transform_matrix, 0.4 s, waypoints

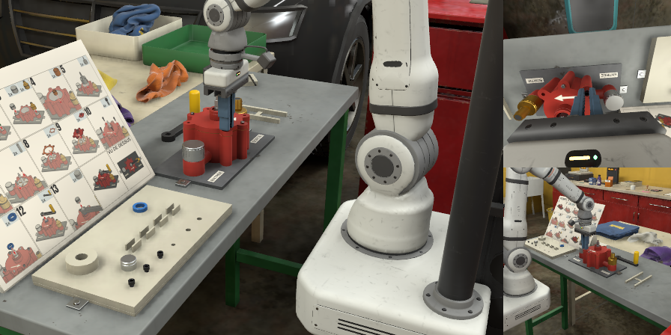R 416 -70 83, 1 0 -100, -1 100 0, 8. Camera -94 989 558, 35 -83 -44, -92 -40 1
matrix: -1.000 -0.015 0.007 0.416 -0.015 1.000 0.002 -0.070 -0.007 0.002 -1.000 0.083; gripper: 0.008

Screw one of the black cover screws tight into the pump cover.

matrix: -0.867 -0.499 0.005 0.415 -0.499 0.867 0.005 -0.069 -0.007 0.002 -1.000 0.082; gripper: 0.023
